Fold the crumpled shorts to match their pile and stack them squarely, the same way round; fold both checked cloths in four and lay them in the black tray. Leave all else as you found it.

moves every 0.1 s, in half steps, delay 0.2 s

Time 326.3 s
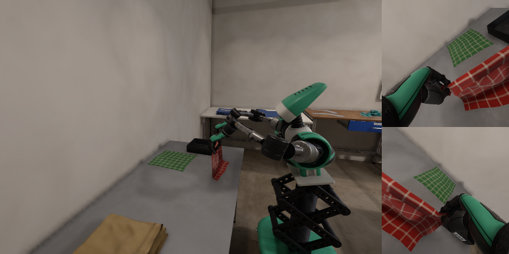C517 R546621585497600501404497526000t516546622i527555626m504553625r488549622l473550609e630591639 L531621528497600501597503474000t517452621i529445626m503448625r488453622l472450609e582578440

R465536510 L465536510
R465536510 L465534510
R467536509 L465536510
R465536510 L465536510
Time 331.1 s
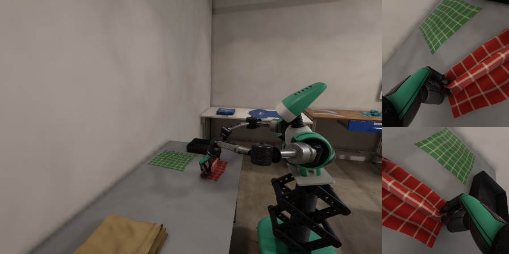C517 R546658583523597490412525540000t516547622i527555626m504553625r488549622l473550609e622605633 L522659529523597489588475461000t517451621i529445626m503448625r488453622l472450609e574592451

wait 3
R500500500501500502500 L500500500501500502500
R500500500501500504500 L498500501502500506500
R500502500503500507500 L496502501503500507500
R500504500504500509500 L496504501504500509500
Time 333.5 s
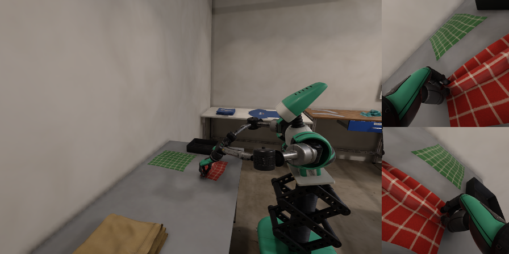C517 R543663584500600499409500540000t516546622i527555626m504553625r488549622l473550609e626607636 L517663531500600500591500459000t517451621i529445626m503448625r488453622l472450609e576596446

R481468507502502499500 L480466510
R476464510 L477464512500502500500e496482517
R472466511 L473466513
R470470512501502502500 L469470515501502502500
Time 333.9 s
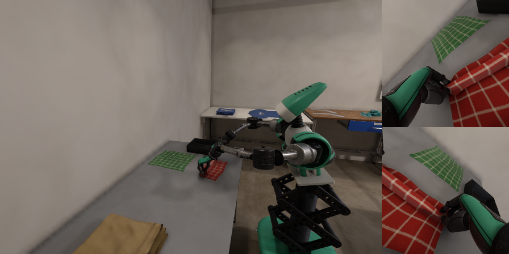C517 R540659585500600500409500541000t516546622i527555626m504553625r488549622l473550609e625605635 L514659532500600500591500459000t517452621i529445626m503448625r488453622l472450609e575594448

R468472513 L469474515
R468474513501500504500 L469476515501500504500
R467478515501500504500e490486491 L467476515501500504500
R466480518501500504500 L466480516501500504500
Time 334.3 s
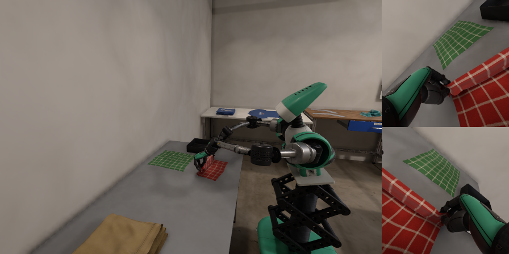C517 R535652588500600501409500542000t516546622i527555626m504553625r488549622l473550609e622603633 L508653535499600500591501458000t517452621i529445626m503448625r488453622l472450609e574592452

R467482515501500504500 L467482515501500504500
R478488509 L477490512
R493498503 L491496504
R511508496500500500500 L509508496500500500500
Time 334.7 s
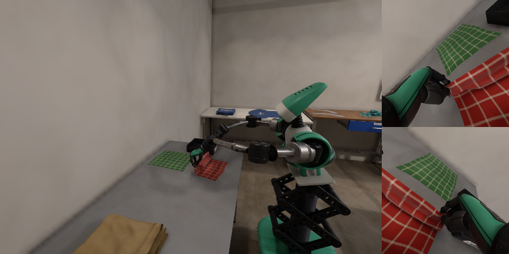C517 R528648591498600501409497542000t516547622i527555626m504553625r488549622l473550609e620601632 L501649538497600501591503458000t517452621i529445626m503448625r488453622l472450609e573592457

R526518490499500496500 L523516488499500498500
R533522487498500494500 L531522485498500494500
R534524484498500494500 L530524484498500494500
R534522484497500493500 L531524485497500493500e504498483
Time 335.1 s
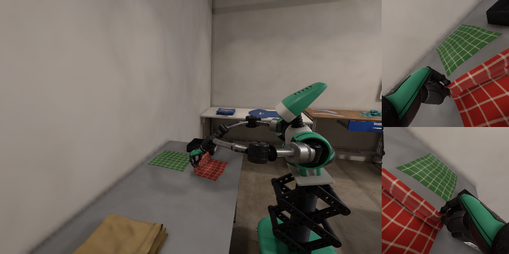C517 R529649590498600501409498542000t516546622i527555626m504553625r488549622l473550609e621602632 L502650538497600501591503458000t517452621i529445626m503448625r488453622l472450609e573593457

R534522484496500491500 L531522485496500491500
R533520485496500491500 L532520487496500491500
R533522485496500491500e507502506 L530520488496500491500
R528518489497500493500 L523518488497500493500
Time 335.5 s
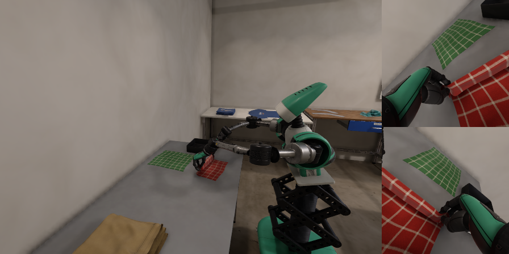C517 R536654587503600499409503542000t516547622i527555626m504553625r488549622l473550609e622604633 L508655535502600499591498458000t517452621i529445626m503448625r488453622l472450609e574593453

R520512492498500494500 L518512491498500494500
R511506496
L504502499
hold
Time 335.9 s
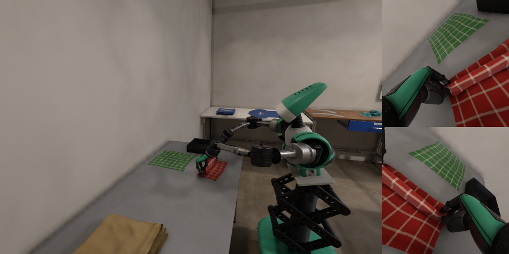C517 R541658585508600497409508542000t516547622i527555626m504553625r488549622l473550609e623604634 L513659533507600497590492458000t517451621i529445626m503448625r488453622l472450609e574594451

hold
hold
hold
R500502500501500502500 L500502500501500502500
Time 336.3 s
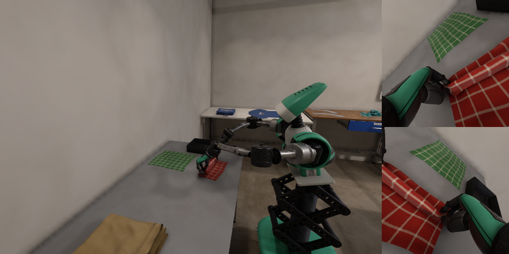C517 R542658585508600497410509542000t516547622i527555626m504553625r488549622l473550609e623605634 L514659533508600497590492458000t517451621i529445626m503448625r488453622l472450609e574594451

R500506500502500506500 L500506500501500504500
R502510499504500509500 L502510499503500507500
R502512499504502511500 L502512499504500511500
R502514499505502513500 L502514499505500513500
R500514500505500513500 L502514499504500511500
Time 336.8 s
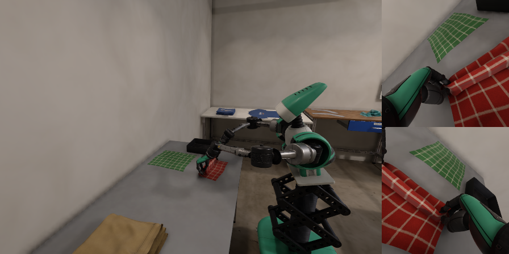C517 R542659585505600498409505542000t516547622i527555626m504553625r488549622l473550609e624605635 L514660533505600498590494458000t517451621i529445626m503448625r488453622l472450609e574594450

R500512500504500509500 L503512501504500509500
R502508499503500507500 L503508501503500507500
R501504497
hold
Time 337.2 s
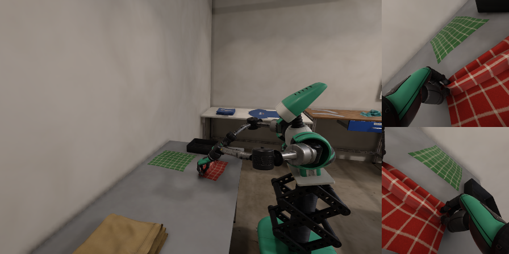C517 R541662585497600501409497542000t516547622i527555626m504553625r488549622l473550609e625607635 L514663533497600501591503458000t517452621i529445626m503448625r488453622l472450609e575596448

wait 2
L500502500
hold
R500500500
hold
R500502500
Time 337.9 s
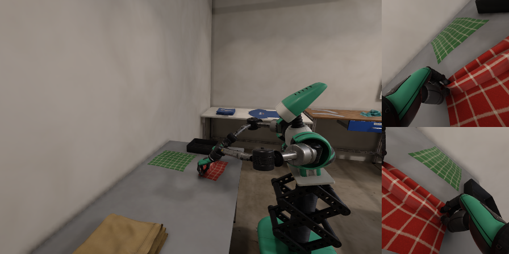C517 R541663584495600502410495542000t516547622i527555626m504553625r488549622l473550609e625607635 L514663533495600502591505458000t517451621i529445626m503448625r488453622l472450609e575596447

hold
L500502500
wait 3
Rt502519491i493485494m500494497r499501500l500502500 L502500499t501482491i491516493m501506497r500498500l500499500
R504500499t500506498i494491497m500498499r499504500l499505500 L504500499t499495498i492509496m501502499r500495500l500496500
Rt499490502i495502499m500505500r500510500l499508500 L503500497t499512503i493498499m501494501r500489500l499491500
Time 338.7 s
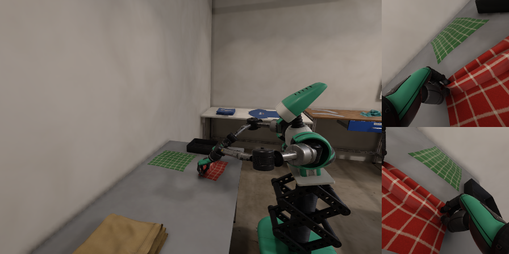C517 R541663584495600502410495542000t516547622i527555626m504553625r488549622l473550609e625608635 L514663533495600502591505458000t517451621i529445626m503448625r488453622l472450609e575596447

R506500498t500491503i497500499m500503501r500507500l500506500 L503500497t500511504i497501499m501497501r500493500l501495500
R506500498t500484503i497505499m501508501r500510500l500509500 L506500498t499519503i496497498m501491500r500493500l500492500
R506500498t500491502i498503500m500503501r500503500l501504500 L506500498t499509502i498500499m500496500r500498500l500497500
R506498498t500491500i499507500m500507500r500507500l500508500 L506500498t500508500i498493499m500490500r500493500l500492500
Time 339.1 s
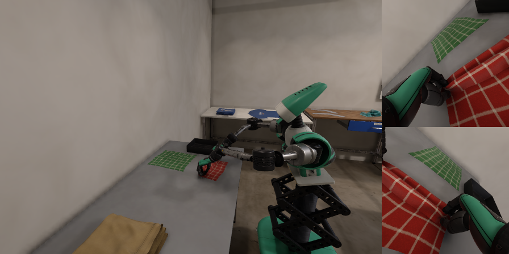C517 R542663584495600502410495542002t515539624i522557625m504557625r487557622l472557609e625608636 L514663532495600502591505458002t515460624i522443626m504444625r488444622l472443609e575596447

R506498498t500500499i500501500m500500499r500501500l500502500 L506500498t500501500i499496500m500494501r500496500l500496500
Rt500496499i501505500m500505499r500506500l500506500 L506500498t500505499i499490499m500489500r500492500l500492500
R504500499t500499500i501501500m500501500r500501500l500502500 Lt500501500i500495500m500494500r500497500l500497500
R506500498t500493500i500507500m500507500r500507500l500507500 L504500499t500507500i500490500m500490500r500493500l500493500
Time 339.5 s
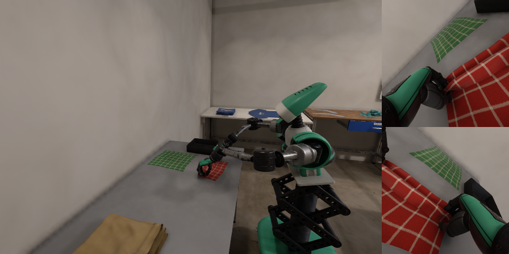C517 R543663584495600502410495542016t515531624i520562625m504562625r487562622l472564609e626608636 L515664532495600502591505458017t515469625i520437625m504436625r488438622l472436609e576596446

R506500498t500498500i500502500m500502500r500502500l500502500 L506498498t500504500i500494500m500494500r500496500l500496500
R506500498t500493500i500507500m500507500r500507500l500507500 L506498498t500507500i500491500m500491500r500493500l500493500
R506500498t500499500i500501500m500502500r500501500l500501500 L506498498t500504500i501499501m500495500r500496500l500496500
R506500498t500493500i500507500m500507500r500507500l500507500 L506500498t500506500i501499501r500494500l500494500
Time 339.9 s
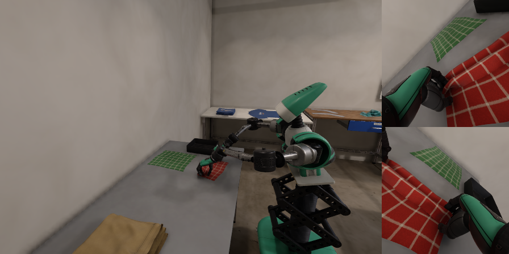C517 R544663583495600502410495542025t515526624i521567625m504567625r487568622l472569609e626608636 L516663532495600502591505458033t515474624i520427625m504426625r488431622l472430609e576597445

R504498499 L506500498m500502500
R504498499 Lm500503500
hold
hold
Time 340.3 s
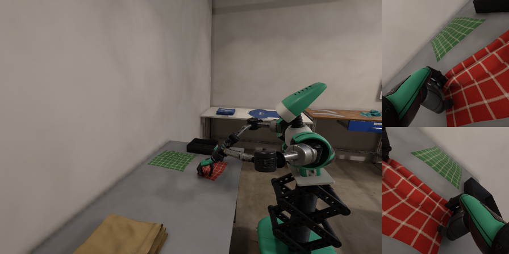C517 R545663583495600502410495542038t515520624i521573625m504573625r487574622l472576609e626608636 L517664531495600502591505458041t515480624i521426625m504423625r488425622l472423610e576596444

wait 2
R500494500501498504500 L501492502501500504500
R500488500503496507500 L501486502505502507500
R498482501504496509500 L499482503506504509500
R498482501504496509500t500497500i500503500m500503500r500503500l500503500 L499482503506504509500t501503500i500497500m500498500r500498500l500497500
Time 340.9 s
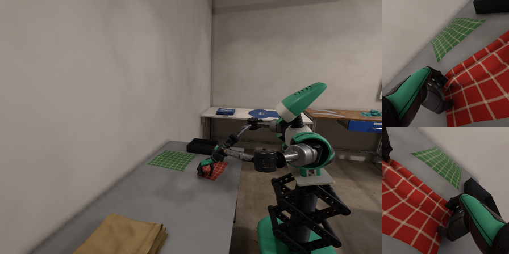C517 R545663583494600503409493542040t515519624i521574625m504574625r487575622l472577609e626608636 L517663532494600502590506458041t514481624i521426625m504425625r488425622l472423609e576596444

R496484501504496509500 L498484505504504511500r500497500
R496488501504496509500 L496486506504504511500r500498500
R494490502504496509500t501495500i500504500m500504500r500504500l500504500 L496490506506504510500t500504500i500496500m500496500r500496500l500496500
R493492503504498509500t501497500i500502500m500503500r500503500l500503500 L492492507506502509500t500502500i500498500m500497500r500498500l500498500
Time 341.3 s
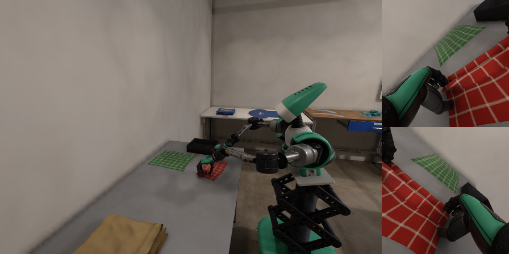C517 R544659583487599505409486539045t514517624i521577625m504577625r487577622l472579609e627607637 L516659532487599506588514456045t515483624i521423626m504423625r488423622l472420610e577596442

R489494504503498507500t500494500i500506500m500506500r500506500l501503500 L490498508504502505500t500506500i500494500m500494500r500494500l501495500
R489498504t500498500i500502500m500502500r500502500l500502500 L489498511501502504500t500502500i500498500m500498500r500498500l500499500
R487500505501498502500t500493500i500507500m500507500r500506500l501504500 L487498512t500507500i500493500m500494500r500493500l500494500
R486498503501498502500t500498500i500502500m500502500r500502500l500503500 L487498512501502502500t500502500i500498500m500498500r500498500l500498500
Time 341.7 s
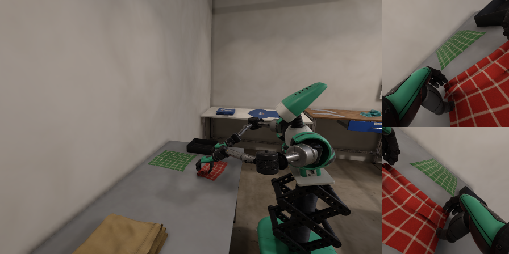C517 R542658584481598507409480537054t515512624i521581625m504581625r487582622l473583609e628607638 L514658534483598509587520455053t515487624i521419626m504419625r488418622l472416610e577597442

R486498503t500493500i500507500m500507500r500507500l500507499 L487498512501502502500t500507500i500493500m500493500r500493500l500494499
R487498505501498502500t500498500i500501500m500501500r500502500l500503500 L487498512t500502500i500499500m500498500r500498500l500499500
R487498505t500493500i500506500m500506500r500506500l500506499 L487498512501502504500t500507500i500493500m500493500r500493500l500494498
R485498506501498504500t500498500i500501500m500501500r500501500l501499501 L487498510t500503500i500498500m500498500r500498500l500498499
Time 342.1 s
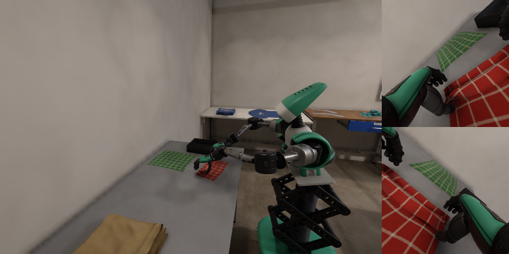C517 R539658585481598507409479536064t515507624i521587625m504587625r487587622l472589609e628607637 L512658536481598510586521454064t515492624i521413626m504414625r487413622l472411609e576598444

R484498504t500493500i500507500m500507500r500507500l500505498 L489498509t500508500i500493500m500493500r500493500l500494498e494496513
R487500505t500499500i500502500m500502500r500502499l500502499e497494497 L487498510t500503500i500498500m500497500r500498500l500496499e494494513
R487498505501500502500t500494500i500507500m500507500r500507499l499507497 L487500510501500502500t500507500i500493500m500492500r500493500l500493497e496498512
R487498505t500493500i500507500m500507500r500507500l500506497 L487500512t500506500i500494500m500493500r500493500l500493497
